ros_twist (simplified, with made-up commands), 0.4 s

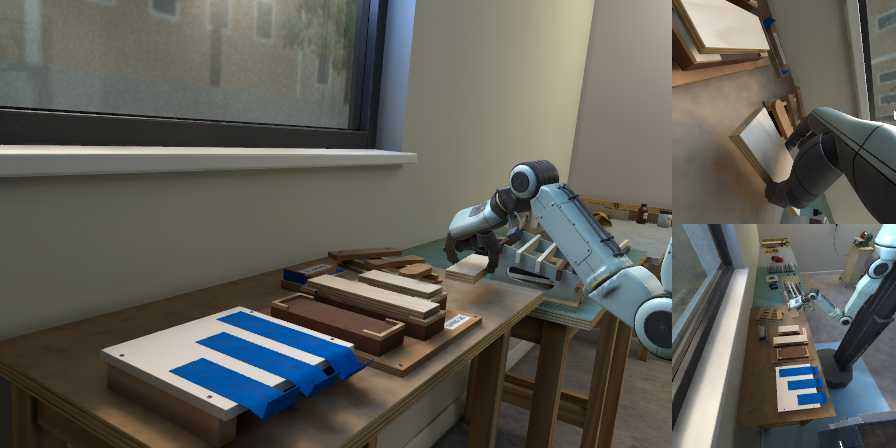R 506 -223 24, 1 -54 -84, 100 3 0, 37, tips 20 17 149, 19 93 150, 8 53 77, -13 50 69. Base. Camera 162 986 304, 49 -85 -18, -86 -51 8

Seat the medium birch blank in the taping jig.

twist: {linear: {x: 0.039, y: 0.196, z: 0.061}, angular: {x: 0.02, y: -0.01, z: 0.68}}
gripper: {position: 0.022}
thumb: {thumb_x: 0.000, thumb_y: 0.000, thumb_z: 0.000}
index: {index_x: 0.000, index_y: 0.000, index_z: 0.000}
middle: {middle_x: 0.000, middle_y: 0.000, middle_z: 0.000}
ring: {ring_x: 0.000, ring_y: 0.007, ring_z: -0.003}
cmd_vel: {linear: {x: 0.000, y: 0.000}, angular: {z: 0.000}}
